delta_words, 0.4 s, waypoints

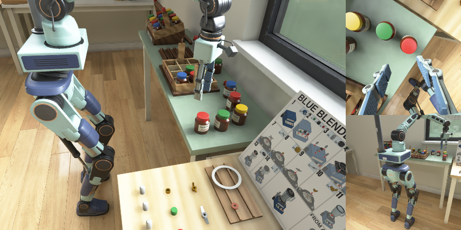R 123 437 730, -1 100 0, -50 0 -86, 60. Base. Camera 1395, 3 60 80, 100 -4 0

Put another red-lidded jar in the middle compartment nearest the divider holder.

R right 10 down 32 near 32 tipright 1 B500500500
